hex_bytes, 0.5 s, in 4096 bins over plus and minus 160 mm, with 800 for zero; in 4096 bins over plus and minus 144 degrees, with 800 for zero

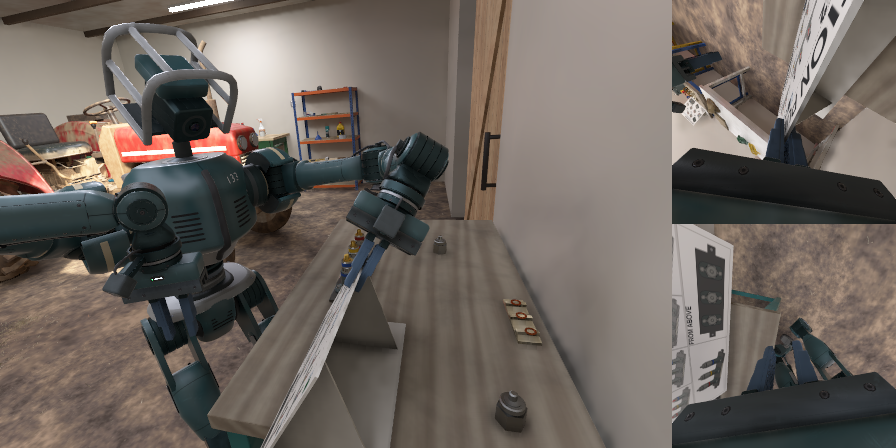R -281 322 433, 0 100 0, -98 0 -17, 25. L 5 248 414, -55 75 -37, 83 50 -24, 3. Base. Camera 495, -3 35 93, 100 9 0

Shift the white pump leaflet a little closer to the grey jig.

800800800800800800C657F47F57EF8027FA801994800800800
